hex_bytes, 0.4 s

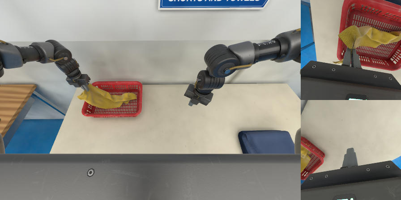R 218 526 307, -1 100 9, 87 6 -49, 0. L -422 600 458, 0 100 1, 100 0 1, 4. Base. Head 0 58. Camera 1599, 0 85 53, 100 0 0

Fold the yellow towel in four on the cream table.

800800800800800800FFF7EA83F7497FC80081EFFF800800800800800
